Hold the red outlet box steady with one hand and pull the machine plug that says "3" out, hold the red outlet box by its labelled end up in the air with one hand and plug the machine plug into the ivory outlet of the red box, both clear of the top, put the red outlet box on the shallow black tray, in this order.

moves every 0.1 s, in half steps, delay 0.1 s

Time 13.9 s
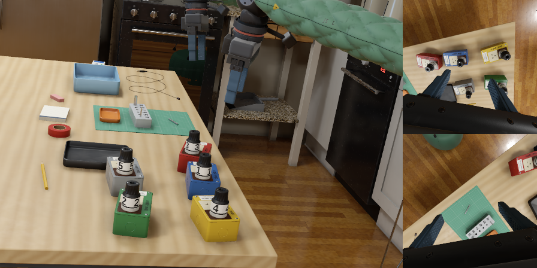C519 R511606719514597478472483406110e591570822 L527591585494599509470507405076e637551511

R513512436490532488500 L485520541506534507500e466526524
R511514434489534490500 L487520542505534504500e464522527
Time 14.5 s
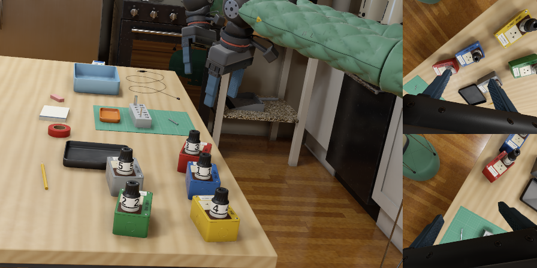C519 R515613697516590460434479427110e586573817 L521599601493598519434509426076e628558517

R511514436487534489500 L489522543506536507500e463532531
R510516438487534489500 L489522541504534506500
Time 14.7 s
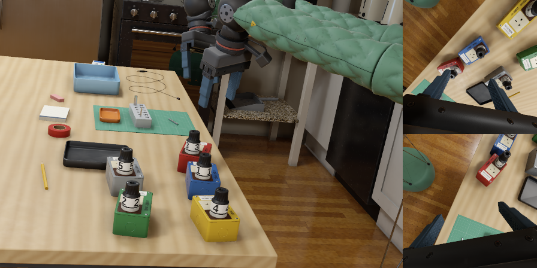C519 R515614692515588455427479435110e586574816 L520601604494598521426509434076e627559519

R507518439489532490500 L487522540504534506500
R507518439490532488500 L489524541506534507500
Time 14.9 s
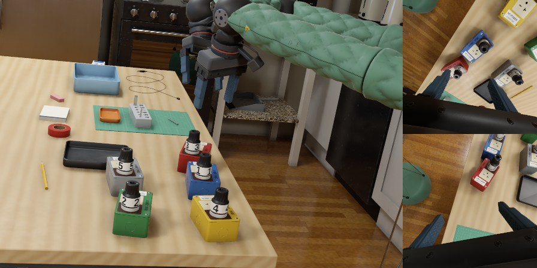C519 R516616685513586450419480445110e585575815 L518604609495597523418509444076e624562521

R507518439490532488500e479512475 L490524539506534507500
R510520438489534490500e482510479 L490524539504534506500
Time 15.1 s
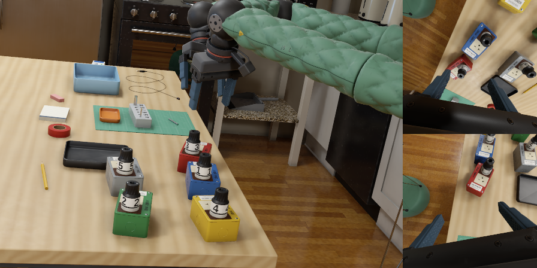C519 R517619677510582444410483459110e582577813 L516608614496596526409508458076e620567524

R509520440487534489500e482514479 L492526540504534506500
R506522443487534489500e482518479 L494528538506536507500
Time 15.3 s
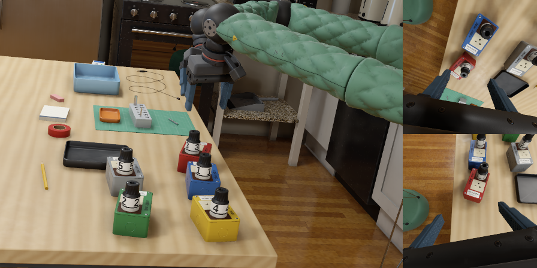C519 R517622671506580440405485472110e581578812 L515611619498596528405506470076e617570527

R504524442490534488500e477516470 L493528536506536507500
R504528442490534488500e476516468 L494532534504534506500
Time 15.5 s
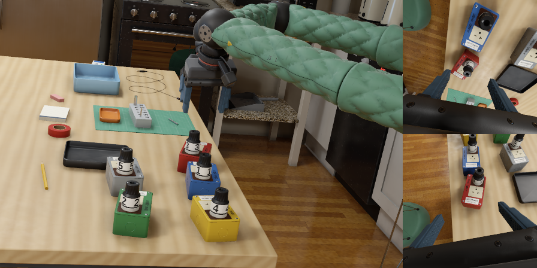C519 R518624666502577437402488481110e581578811 L514613622499595530402505481076e616571528

R505532444489532490500e480516473 L496534535504534506500
R503534452489532490500 L497534531506534507500
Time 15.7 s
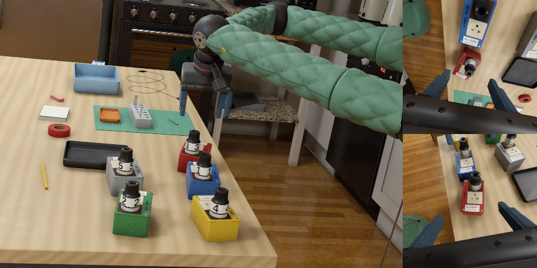C519 R518628660498575434400493494110e579579808 L513617626501595531400504493076e614574531

R502532460491530490500 L499532525504530506500e478532530
R500524472492522493500 L503524516503522503500e483522524
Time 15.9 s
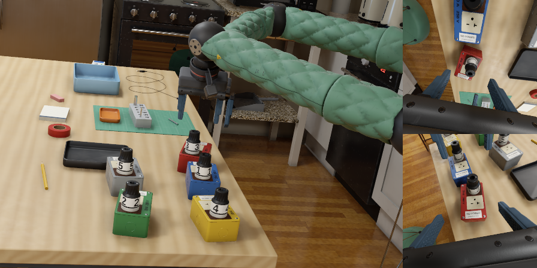C519 R518633654492572431400498509110e577580806 L512623630504594533400501509076e611579534

R501516485495514496500 L504510508503514503500
hold
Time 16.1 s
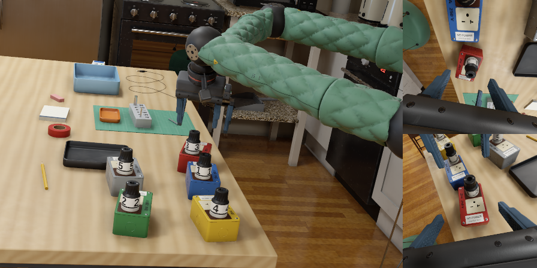C519 R517634653490571430401500514110e577580805 L513624631505594534401500514076e611580535

hold
R503496499 L503498499
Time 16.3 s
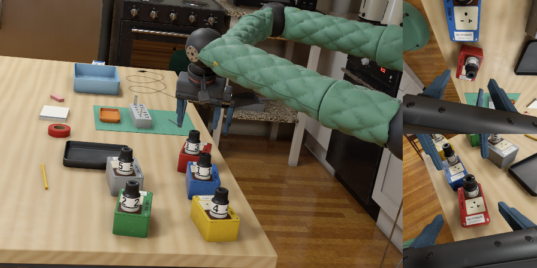C519 R518635652489571430401500515110e576580805 L513624631505594534401500515076e611580535

L503498499
hold
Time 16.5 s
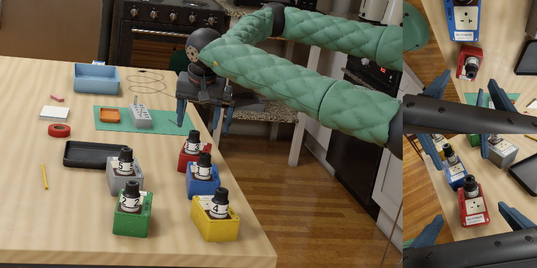C519 R518635652489571430401500515110e576580805 L513624631505594534401500515076e611580535

R503496499
R505494498 L503492497
hold
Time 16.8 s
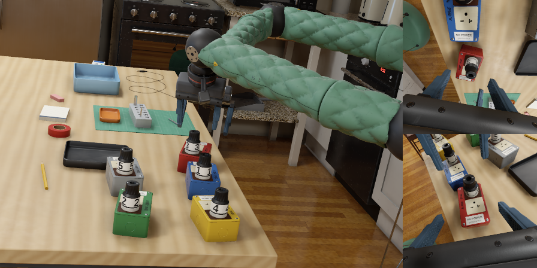C519 R518635652489571430401500515110e576580805 L513625631505594534401500515076e611580535

hold
hold
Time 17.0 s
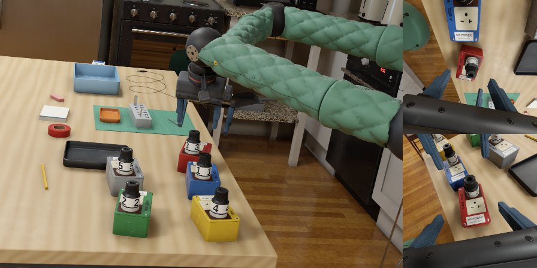C519 R518635652489571430401500515110e576580805 L513624630505594534401500515076e611580535

R496506482 L501512503
R492516463500500500476 L500530506498500499474
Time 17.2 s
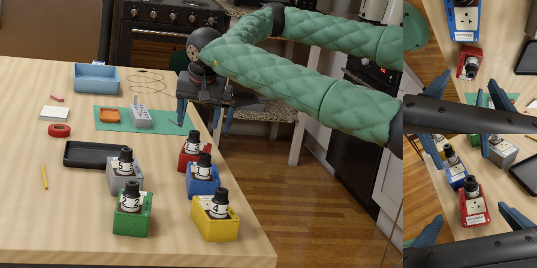C519 R518635652489571430401500515110e576580805 L513624630505594534401500515076e611580535

R489532443 L500550511
R485544435 L500560517e485536524
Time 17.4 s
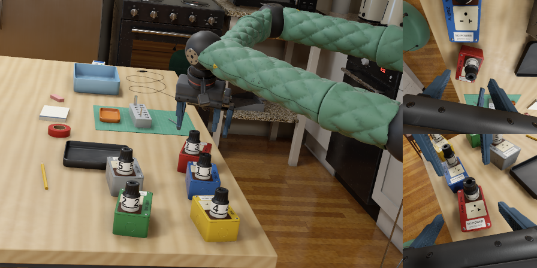C519 R517637648489571430401500515110e574581801 L513627631505594533401500515076e611582536

R488552434 L504560518e488536521
R491548448 L505546515e489530519
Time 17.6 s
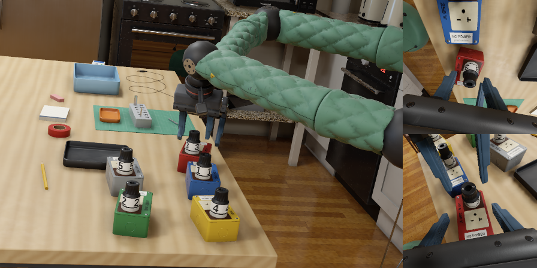C519 R515642641490571430401500515086e570583795 L512634633505594533401500515050e610585537

R498530465 L505528510
R501518481 L504516508
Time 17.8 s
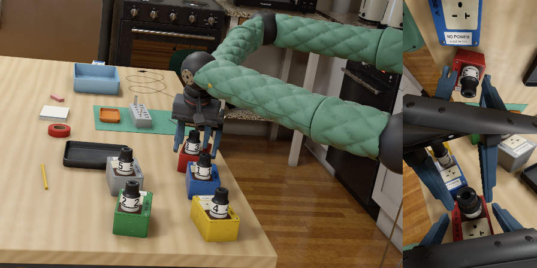C519 R513649635490571430401500515086e567586788 L512641635505594533401500515050e609588538

R501506492 L503504503
L504500499
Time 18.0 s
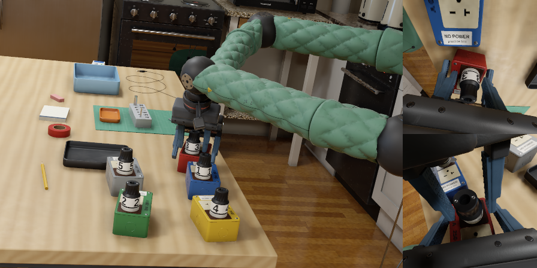C519 R513650633490571430401500515086e566587787 L512642636505594533401500515050e609589538

R503498499 L503498499
R503498499500500500460 L503498499500502500460
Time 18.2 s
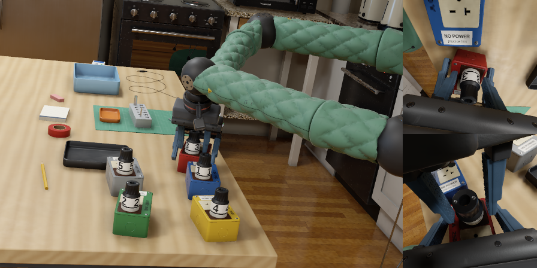C519 R513651633489571430401500515086e566587787 L513643636505594533401500515050e609589538

R503496499500500500460 L503496499500502500460
R503496499500500500460 L503496499500500500460
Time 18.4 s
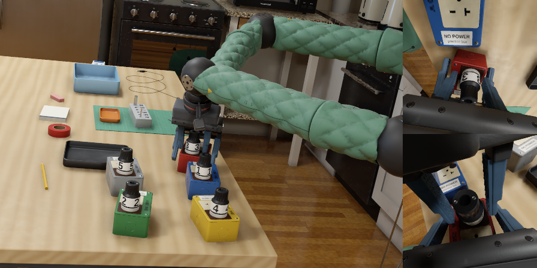C519 R513651633490571430401500515082e566587787 L513643636505594533401500516038e609589538

R503496499500500500460 L503496499500500500490
R500496500500502500490 L504496499500500500490
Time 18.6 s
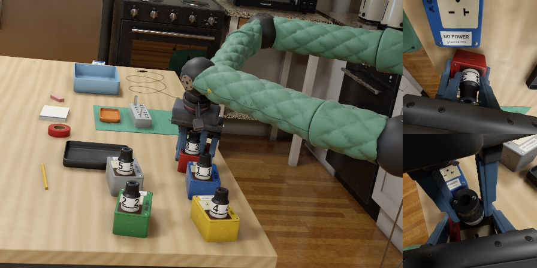C519 R514651633490571430401500515070e566587787 L512643636505594533401500515035e609589538

R500496500500502500490 L504496499500500500490
R500496500500500500490
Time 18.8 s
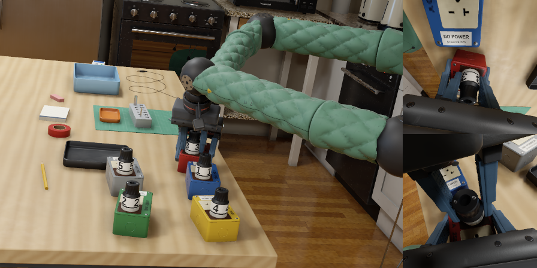C519 R514651633490571430401500515070e566587787 L512643636505594533401500515035e609589538

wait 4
R501498498 L504488499
R501502498 L504478499
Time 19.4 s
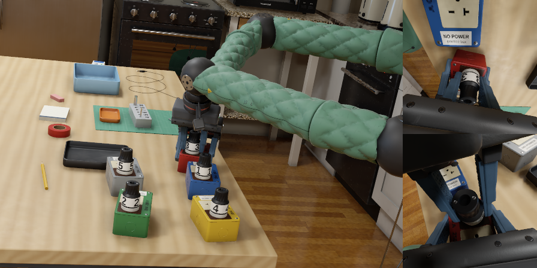C519 R514651633490571430401500515070e566587787 L512643636505594533401500515035e609589538

R502506501 L504470499503500499500
R502512501 L504462499
